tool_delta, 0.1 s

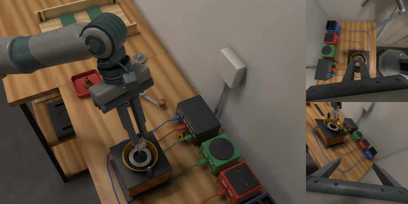R 41 667 104, 55 63 55, 84 -42 -36, 128. L -21 618 357, 24 92 -30, -79 1 -61, 17. Camera 831, 2 80 59, 100 -2 0

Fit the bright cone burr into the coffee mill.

R500500500500500500500 L496501508500500500483
